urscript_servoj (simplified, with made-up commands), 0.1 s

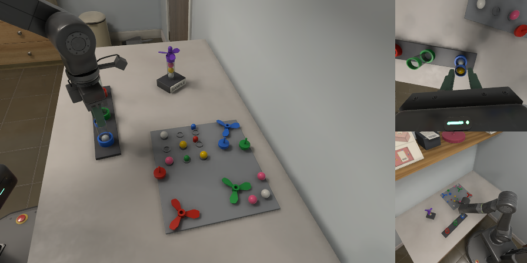R joints -42 29 101 0 51 6, 406 227 111, 0 0 -100, 59 -81 0, 32. Torso joints 400. Base. Camera 670 -244 573, 1 69 -72, 100 4 5
servoj([-0.7365, 0.4988, 1.7583, 0.0028, 0.8864, 0.1092])
rq_move(181)
set_torso([0.400])
set_base([0.000, 0.000, 0.0000])

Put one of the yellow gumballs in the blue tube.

servoj([-0.7370, 0.5013, 1.7565, 0.0027, 0.8856, 0.1098])
rq_move(179)
